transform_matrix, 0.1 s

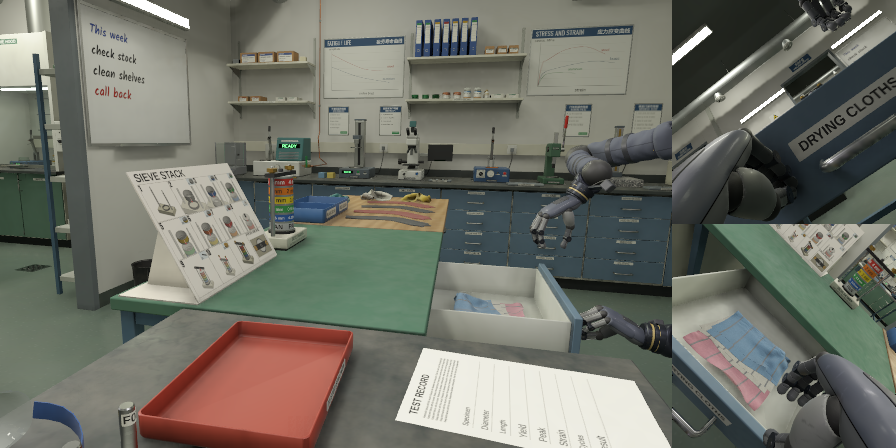R 427 -101 878, 0 0 -100, 98 21 0, 41, tips 15 19 124, 21 74 125, 4 74 125, -12 75 121, -27 77 109. L 404 111 707, 85 -7 -53, -52 4 -85, 0, tips 15 -41 124, 21 -50 125, 4 -48 124, -12 -51 122, -28 -53 109. Base. Camera 683 1253 1150, 26 -95 -18, -96 -26 1
right matrix: -0.210 0.978 0.002 0.427 0.978 0.210 0.000 -0.101 0.000 0.002 -1.000 0.878; gripper: 0.041; thumb: 0.015 0.019 0.124; index: 0.021 0.074 0.125; middle: 0.004 0.074 0.125; ring: -0.012 0.075 0.121; little: -0.027 0.077 0.109
left matrix: -0.085 -0.525 0.847 0.404 -0.996 0.045 -0.073 0.111 0.000 -0.850 -0.527 0.707; gripper: 0.000; thumb: 0.015 -0.041 0.124; index: 0.021 -0.050 0.125; middle: 0.004 -0.048 0.124; ring: -0.012 -0.051 0.122; little: -0.028 -0.053 0.109
base: 0.000 0.000 0.000

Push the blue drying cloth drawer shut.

right matrix: -0.210 0.978 0.001 0.428 0.978 0.210 0.000 -0.102 0.000 0.001 -1.000 0.877; middle: 0.004 0.075 0.125
left matrix: -0.083 -0.525 0.847 0.425 -0.997 0.045 -0.070 0.112 -0.001 -0.850 -0.527 0.706; thumb: 0.015 -0.045 0.123; index: 0.021 -0.049 0.124; middle: 0.004 -0.048 0.125; ring: -0.012 -0.052 0.122
